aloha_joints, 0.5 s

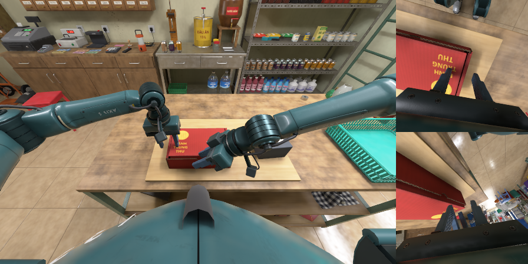R joints 109 38 -125 131 -110 23 38, 348 -5 142, 13 65 -75, -91 38 17, 40. L joints 77 36 -83 106 -99 88 -110, 437 111 109, 1 -7 -100, -3 100 -7, 48. Torso joints 405. Base. Head 0 46. Camera 110 0 514, 69 0 -72, 0 -100 0
[1.352, 0.635, -1.444, 1.844, -1.729, 1.544, -1.921, 0.44, 1.907, 0.667, -2.178, 2.280, -1.919, 0.399, 0.667, 0.36, 0.405, 0.000, 0.000, 0.000, 0.002, 0.804]

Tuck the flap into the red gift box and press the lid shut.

[1.321, 0.632, -1.466, 1.831, -1.761, 1.511, -1.932, 0.44, 1.814, 0.991, -2.082, 2.193, -1.081, 0.423, 0.336, 0.36, 0.407, 0.000, 0.000, 0.000, 0.002, 0.803]
